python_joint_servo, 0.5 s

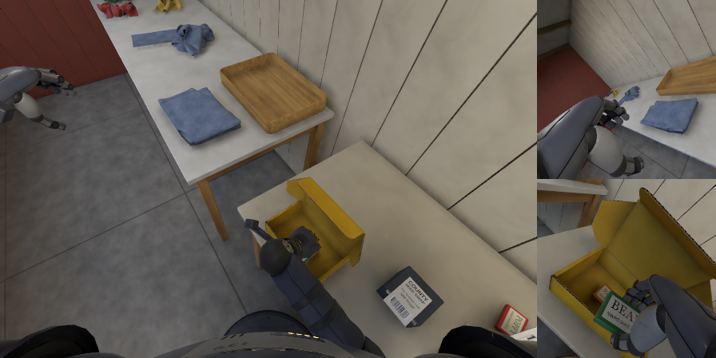R joints -8 1 -42 107 -42 -96 80, 355 -80 128, 0 0 -100, 71 -71 0, 51, tips 15 12 124, 21 78 125, 4 78 126, -12 78 122, -28 74 109. L joints 7 58 21 114 59 -65 7, 536 439 490, 42 -4 -91, -90 8 -42, 63, tips 15 -8 125, 21 -86 125, 4 -86 126, -12 -86 121, -28 -88 109. Torso joints 895. Base. Head 0 55. Camera 122 0 815, 58 0 -82, 0 -100 0
right.servo_j([-0.142, 0.019, -0.725, 1.875, -0.727, -1.674, 1.396])
right.gripper.move(0.051)
right.move_thumb(0.015, 0.012, 0.124)
right.move_index(0.021, 0.078, 0.125)
right.move_middle(0.004, 0.078, 0.126)
right.move_ring(-0.012, 0.078, 0.122)
right.move_little(-0.028, 0.074, 0.109)
left.servo_j([0.116, 1.005, 0.360, 1.996, 1.038, -1.126, 0.114])
left.gripper.move(0.063)
left.move_thumb(0.015, -0.008, 0.125)
left.move_index(0.021, -0.086, 0.125)
left.move_middle(0.004, -0.086, 0.126)
left.move_ring(-0.012, -0.086, 0.121)
left.move_little(-0.028, -0.088, 0.109)
torso.move(0.895)
base.move(0.000, 0.000, 0.000)
head.move(0.002, 0.958)

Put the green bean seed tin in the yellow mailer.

right.servo_j([-0.040, 0.031, -0.600, 1.707, -0.642, -1.617, 1.483])
right.gripper.move(0.035)
right.move_thumb(0.014, 0.035, 0.120)
right.move_index(0.021, 0.066, 0.123)
right.move_middle(0.004, 0.071, 0.124)
right.move_ring(-0.012, 0.074, 0.121)
left.servo_j([0.115, 1.004, 0.360, 1.997, 1.038, -1.125, 0.114])
